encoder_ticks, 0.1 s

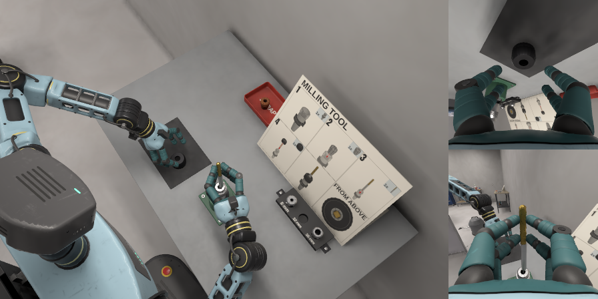R joints -12 6 -10 135 -109 58 -141, 403 4 275, 43 90 0, 90 -43 0, 7, tips 18 -12 131, 19 11 131, -19 11 131, -19 -11 131. L joints 82 82 -110 128 -105 41 82, 394 222 77, 27 -39 -88, 82 57 0, 66, tips 18 41 131, 19 -41 131, -19 -41 131, -19 41 131. Torso joints 782. Base. Camera 169 -318 1189, 28 35 -89, 74 -67 -4
1915,2116,1929,3581,811,2704,440,7,18,-12,131,19,11,131,-19,11,131,-19,-11,131,2981,2980,792,3504,851,2512,2980,66,18,41,131,19,-41,131,-19,-41,131,-19,41,131,782,0,0,2048

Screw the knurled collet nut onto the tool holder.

1915,2106,1904,3563,792,2688,427,0,19,-5,128,19,-1,125,-20,-1,126,-19,1,125,3023,2967,724,3494,832,2485,2994,66,18,41,131,19,-41,131,-19,-42,131,-19,41,131,782,0,0,2048
